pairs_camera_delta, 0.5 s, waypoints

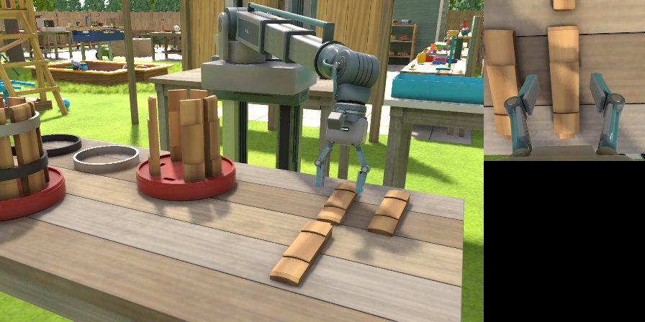R 194 47 865, -13 99 5, -90 -14 42, 66. Base. Camera 372, 0 -95 -32

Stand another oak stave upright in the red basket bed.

position x=-3 y=+31 z=+6 rotation rx=+0.4 ry=+0.0 rz=+0.0 | base forward=+0 left=+0 turn_left=+0.0
